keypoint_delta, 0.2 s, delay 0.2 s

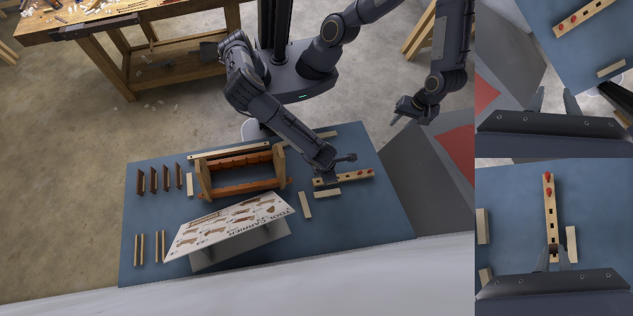R 272 846 299, 34 94 5, 15 0 -99, 16. L 538 756 458, 0 100 0, -89 0 45, 38. Base. Camera 947, -9 90 42, 99 10 0

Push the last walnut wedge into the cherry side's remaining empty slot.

R399449474506499487502499518 L499500500 B500500500
